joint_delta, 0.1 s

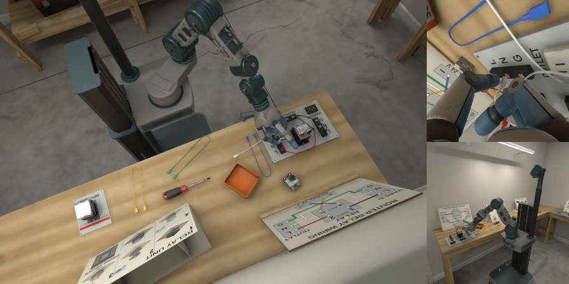R joints -36 96 27 113 10 -2 -78, 407 -393 914, 17 -65 -74, 97 24 1, 14, tips 0 -9 158, -23 0 98, 0 24 158, -126 0 136. Torso joints 576. Base. Camera 77 -739 1996, 8 38 -92, 93 -37 -7

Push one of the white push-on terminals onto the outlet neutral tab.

R494462516482569515572499i500500500m500500500r499500499 B500500500
